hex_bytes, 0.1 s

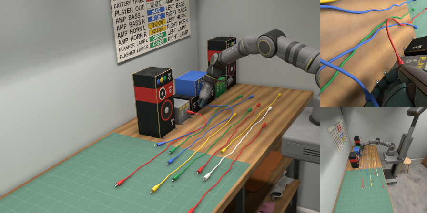R 148 634 1645, -15 88 45, -57 29 -77, 2, tips 15 28 90, 16 48 92, 6 38 53. Base. Camera 664, -3 35 93, 100 7 0

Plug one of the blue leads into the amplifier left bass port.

7EB7FA804800800800FFF80380D8008067EF7F9800800800800800800
